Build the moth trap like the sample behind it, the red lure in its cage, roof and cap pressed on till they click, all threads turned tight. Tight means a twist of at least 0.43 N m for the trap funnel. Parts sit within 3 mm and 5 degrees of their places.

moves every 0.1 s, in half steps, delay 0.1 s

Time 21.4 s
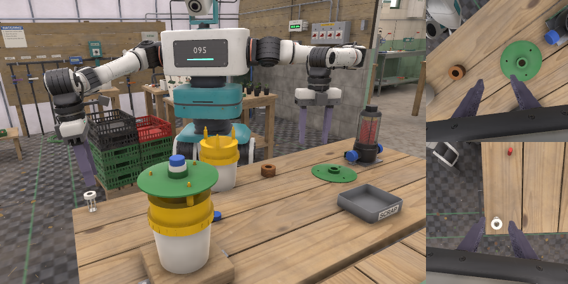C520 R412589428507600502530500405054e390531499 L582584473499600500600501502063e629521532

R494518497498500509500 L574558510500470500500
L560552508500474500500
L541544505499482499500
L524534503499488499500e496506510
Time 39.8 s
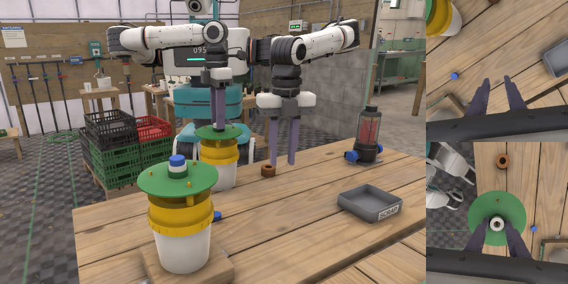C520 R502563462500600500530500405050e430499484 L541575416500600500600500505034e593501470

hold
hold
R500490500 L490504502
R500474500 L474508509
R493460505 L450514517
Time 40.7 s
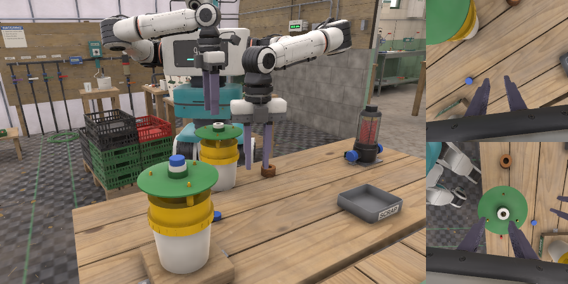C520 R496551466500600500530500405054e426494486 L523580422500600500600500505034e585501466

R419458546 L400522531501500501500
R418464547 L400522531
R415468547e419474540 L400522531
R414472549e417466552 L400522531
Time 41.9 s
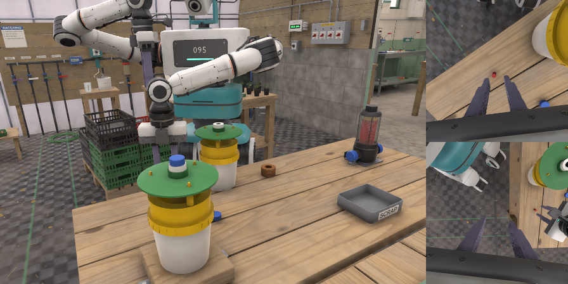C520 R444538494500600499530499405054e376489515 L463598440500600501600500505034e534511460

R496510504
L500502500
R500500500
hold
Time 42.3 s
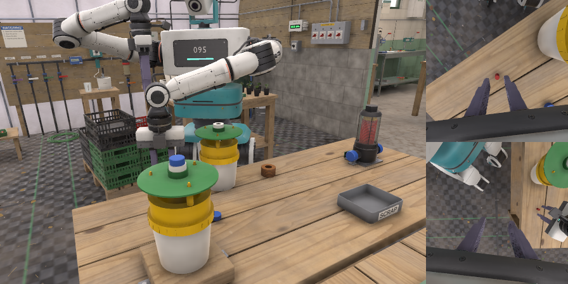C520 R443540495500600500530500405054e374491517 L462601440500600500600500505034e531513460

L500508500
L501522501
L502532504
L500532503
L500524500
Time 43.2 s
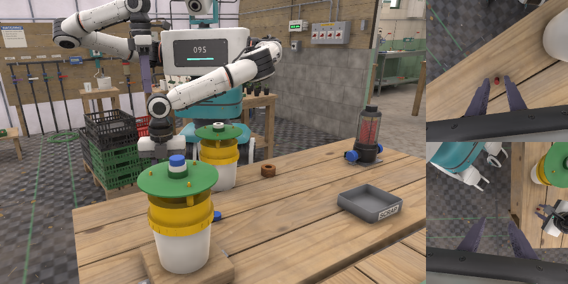C520 R443539495500600500530500405054e374491517 L462608441500600500600500505034e531517461

hold
hold
hold
hold
L500480500
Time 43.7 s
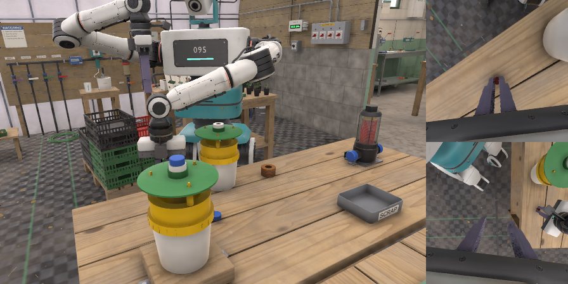C520 R443539495500600500530500405054e374491517 L462608441500600500600500505011e531517461

L501458501
L504436501
L507422504
L513408506
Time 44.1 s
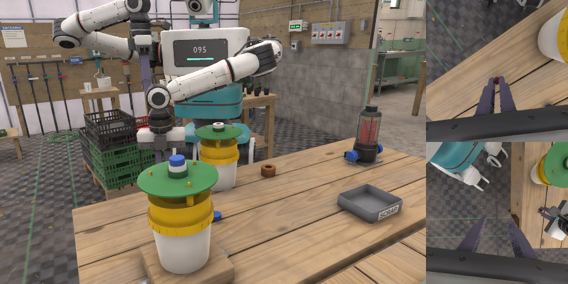C520 R443539495500600500530500405054e374491517 L462600441500600500600500505011e532513460

L520402510
L531400517
L538404520
L548410524
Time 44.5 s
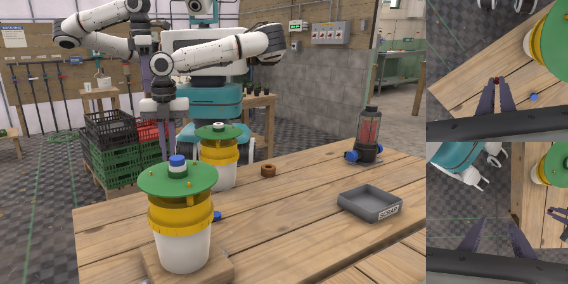C520 R443539495500600500530500405054e374491517 L467578443499600500600501505011e540501459

L557418529e557446508
L564426533
L570434538
L577446542
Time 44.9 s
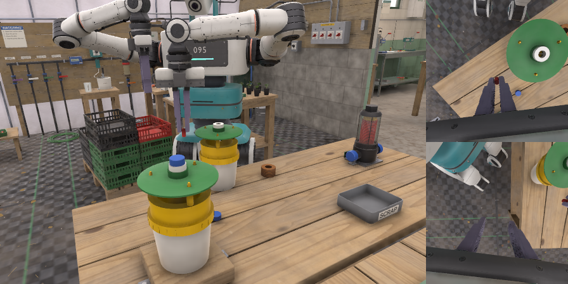C520 R443540495500600500530500405054e374491517 L481558451499600500600501505011e558487462

L582460543
L577480540
L564498533
L542514522
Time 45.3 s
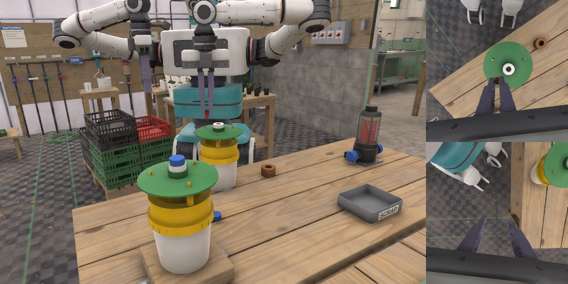C520 R443539495500600500530500405054e374491517 L496550459499600499600501505011e571485465

L523522513
L510518506
hold
hold
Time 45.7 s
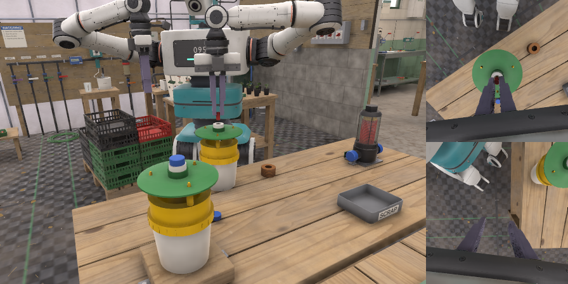C520 R443539495500600500530500405054e374491517 L502554462500600500600500505011e577487466

hold
L500506497
L500510494
L498514496
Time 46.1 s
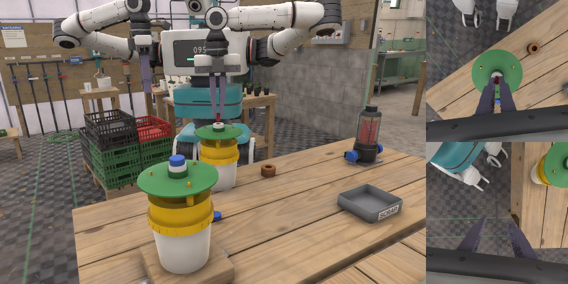C520 R443539495500600500530500405054e374491517 L502555462500600500600500505011e577487466

L499514499
L500514500e500498500
L501514501
L500514500
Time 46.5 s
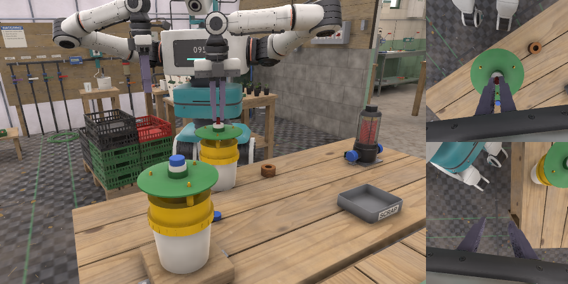C520 R443539495500600500530500405054e374491517 L502558462500600500600500505011e577488466

L500514500
L500508500
hold
L500500500
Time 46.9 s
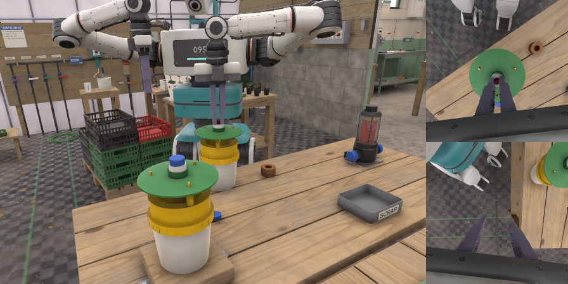C520 R443539495500600500530500405054e374491517 L502560462500600500600500505011e577489466

hold
L500500500500500500523
hold
hold
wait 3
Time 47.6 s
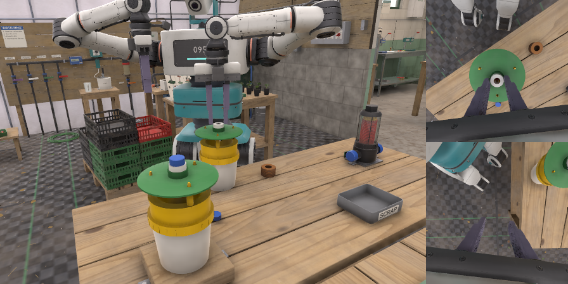C520 R443539495500600500530500405054e374491517 L502560462500600500600500505034e577489466

L500498500
L500486500
L500474494500500500503
L499474480
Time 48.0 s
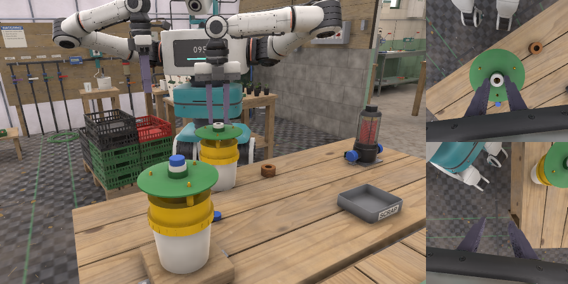C520 R443539495500600500530500405054e374491517 L502559462500600500600500505034e577488466

L496484462500500500506
L495498439
L494512420500500500504
L492524407
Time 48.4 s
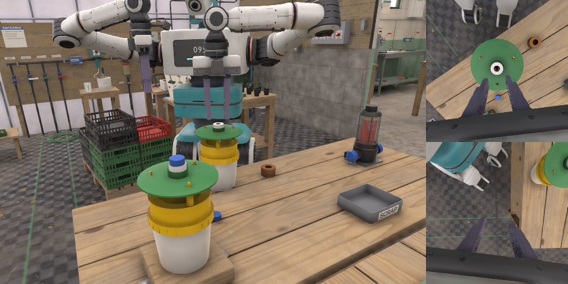C520 R443539495500600500530500405054e374491517 L501555453500600500600500505040e576488465

L493536403499500499504e469520486
L495548404e465524485
L492558410e465532485
L493572418
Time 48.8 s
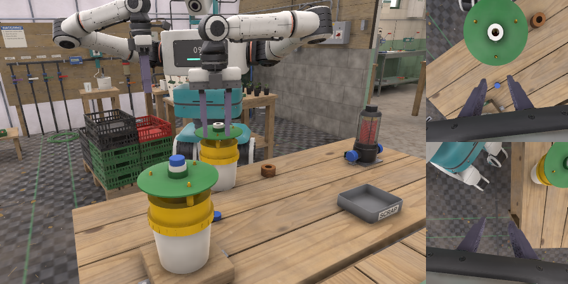C520 R443539495500600500530500405054e374491517 L500563433501600501600499505048e569494462

L494582428
L494590441
L494596452
L497594468
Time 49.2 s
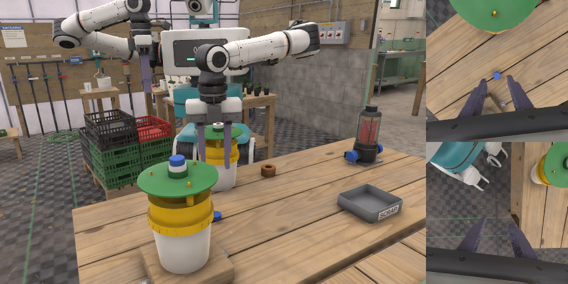C520 R443539495500600500530500405054e374491517 L499580417501600501600499505048e560504458

L499586480
L499568489
L500548494
L499526499
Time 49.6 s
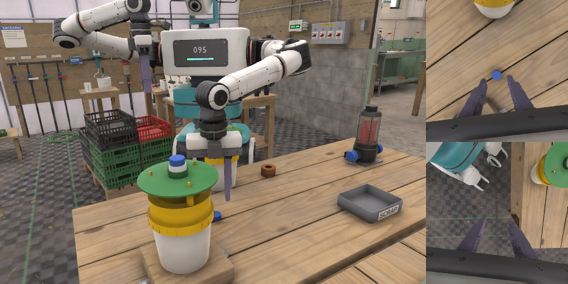C520 R443539495500600500530500405054e374491517 L499598412501600501600499505048e555514458

hold
hold
hold
L500516503
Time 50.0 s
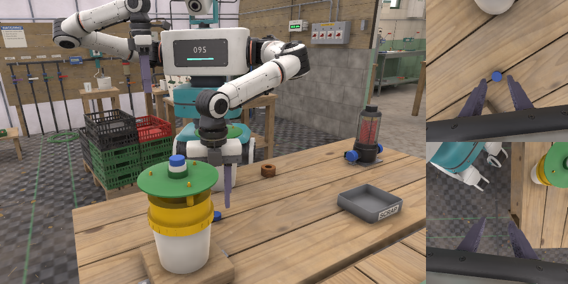C520 R443539495500600500530500405054e374491517 L499602412500600500600500505048e555516458

L500534506499500501500
L499540504
L500534500
L500520500
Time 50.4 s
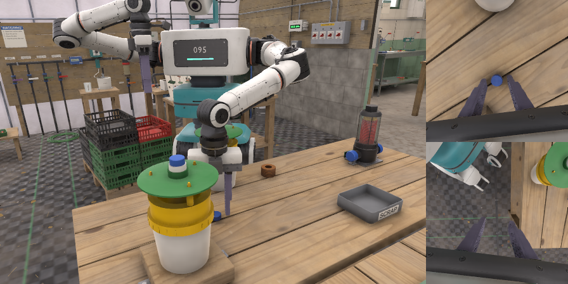C520 R443539495500600500530500405054e374491517 L499609412500600500600500505048e554520458

L500506500
hold
L500500500500500500460
L500500500500500500460
L500500500500500500460
hold
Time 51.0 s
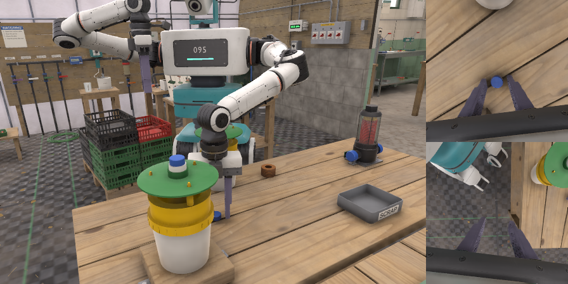C520 R443539495500600500530500405054e374491517 L499610412500600500600500505048e554520458

L500500500500500500473
hold
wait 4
L500480500
L501458501
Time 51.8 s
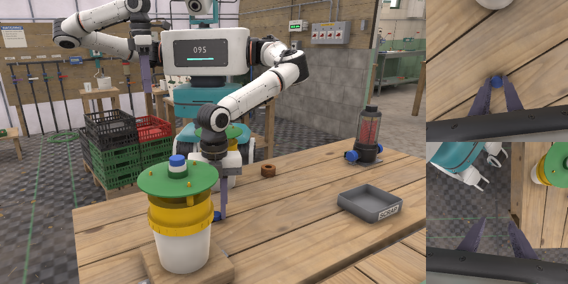C520 R443539495500600500530500405054e374491517 L499610412500600500600500505026e554520458

L502434504
L499416510
L500404518e520442502
L502400528e523438504
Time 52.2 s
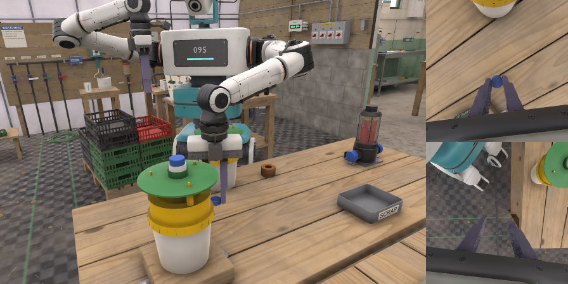C520 R443539495500600500530500405054e374491517 L499596413500600499600500505026e558513458

L505400539
L504404549
L505412561
L505418569
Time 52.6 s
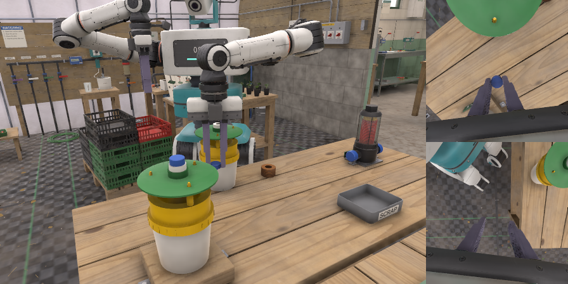C520 R443539495500600500530500405054e374491517 L499574422499600499600501505026e565500460

L506426578
L508436585
L508450593e527464518
L507462597
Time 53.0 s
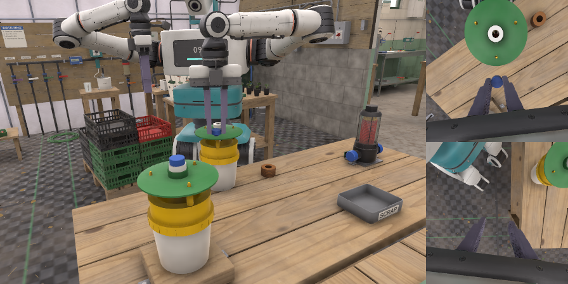C520 R443539495500600500530500405054e374491517 L501558438500600498600501505026e572491463

L507480592
L506498578
L503514554
L500522530
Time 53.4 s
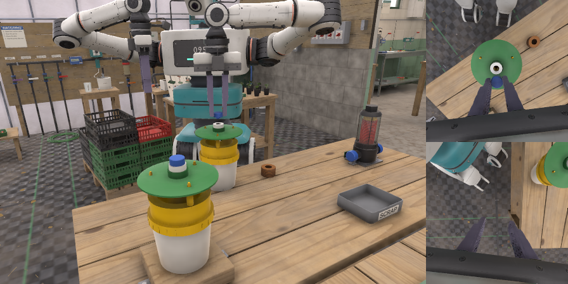C520 R443539495500600500530500405054e374491517 L502553459500600499600500505026e577487467

L499516513
hold
hold
L500508500
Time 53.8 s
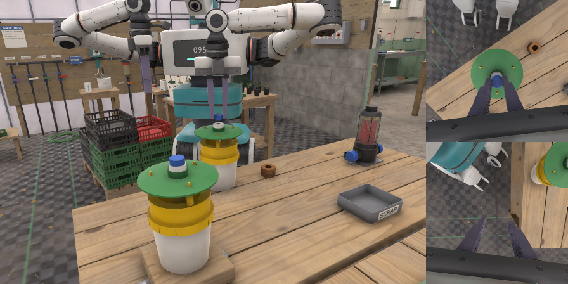C520 R443539495500600500530500405054e374491517 L502556462500600500600500505026e578488466

L500514500
L499516499
L499516499
L500518500
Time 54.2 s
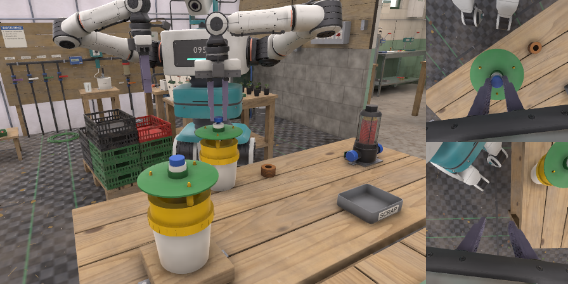C520 R443539495500600500530500405054e374491517 L502558462500600500600500505026e577489466

L500518500
L500524500e496502499
L500532500
hold
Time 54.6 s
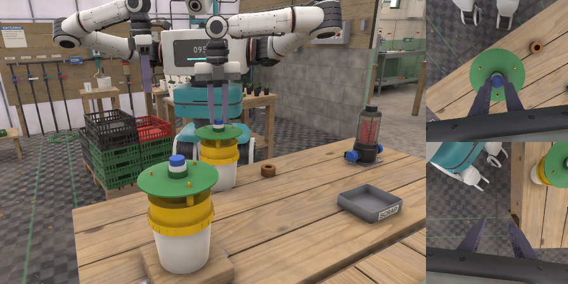C520 R443539495500600500530500405054e374491517 L502560462499600499600501505026e577489466

hold
L500518500
L501508501
L500498500
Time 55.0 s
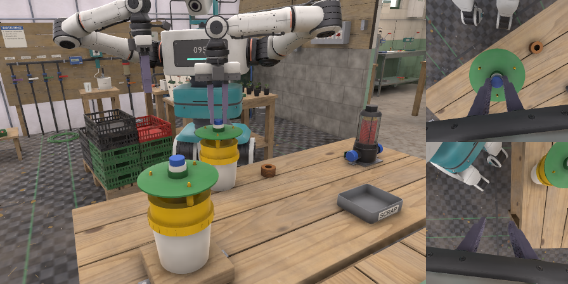C520 R443540495500600500530500405054e374491517 L502560462500600499600500505026e577489466

L500492500
L500490500
hold
hold
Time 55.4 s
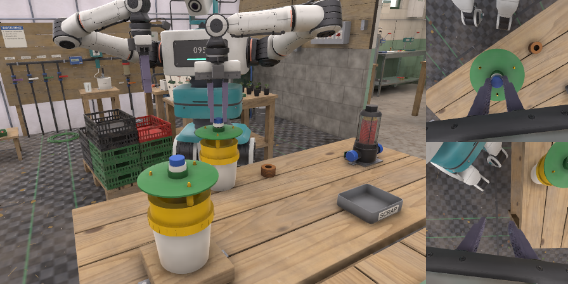C520 R443539495500600500530500405054e374491517 L502559462500600499600500505026e577488466

hold
L500506500
L500510500500500500522
L500508500
hold
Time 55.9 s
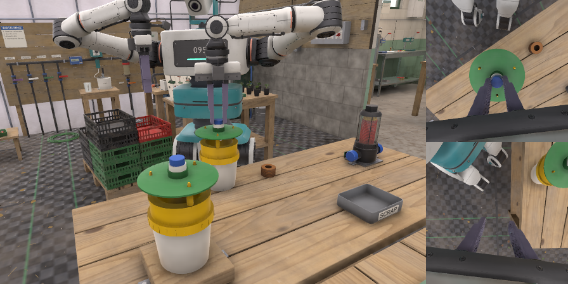C520 R443539495500600500530500405054e374491517 L502560462500600500600500505026e577489466

hold
hold
hold
L500498500
L500484500
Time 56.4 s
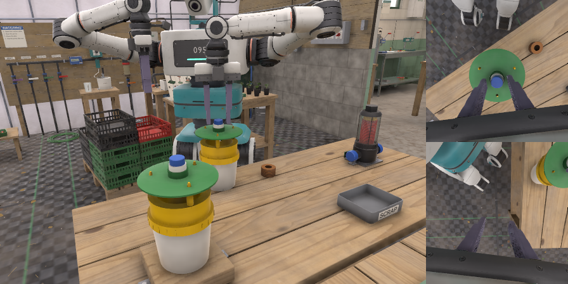C520 R443539495500600500530500405054e374491517 L502560462500600500600500505048e577489466

L503468500
L514460502
L529460504
L550460504
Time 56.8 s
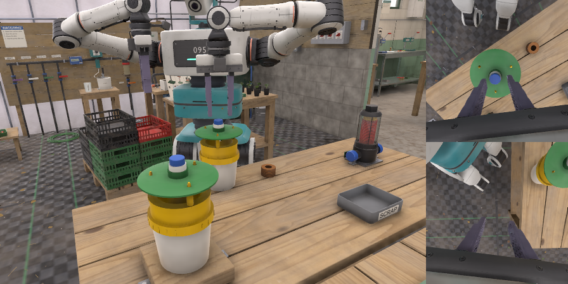C520 R443539495500600500530500405054e374491517 L504553462500600499600500505048e579487467

L567460506
L571464507e562496536
L564470506e554496535
L550476504
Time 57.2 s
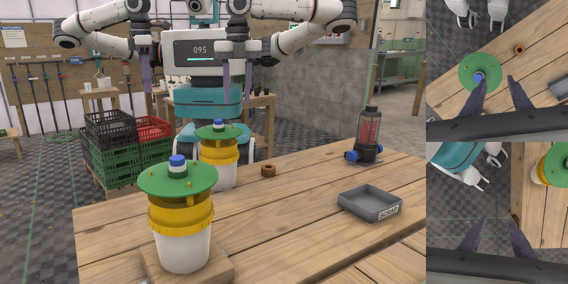C520 R443539495500600500530500405054e374491517 L518544463499600499600501505048e591486474

L534482504
L517490502
hold
L500500500
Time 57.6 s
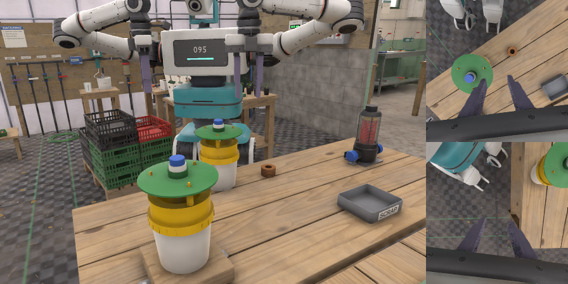C520 R443539495500600500530500405054e374491517 L525541464499600500600501505048e598486478

hold
hold
hold
hold
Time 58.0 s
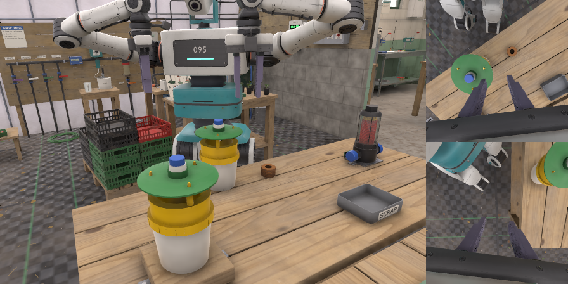C520 R443539495500600500530500405054e374491517 L525541464500600500600500505048e598486478

hold
hold
hold
hold
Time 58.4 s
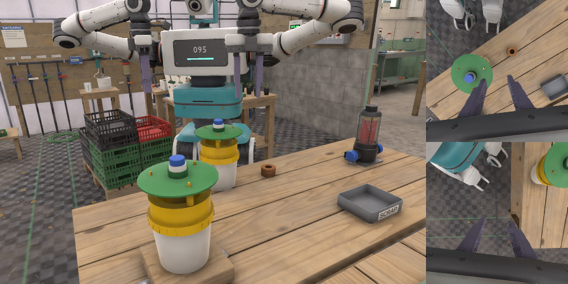C520 R443539495500600500530500405054e374491517 L525541464500600500600500505048e598486478

done
